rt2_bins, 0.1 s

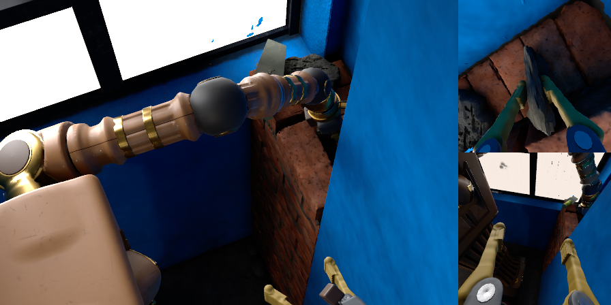R 385 -79 306, -17 89 -42, 98 11 -18, 100. L 648 250 88, 36 -11 -93, -28 -96 0, 21. Camera 183 -370 1366, 15 46 -88, 93 -37 -3

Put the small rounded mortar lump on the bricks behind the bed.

0 128 128 128 128 128 128 0 132 127 126 127 127 124 203
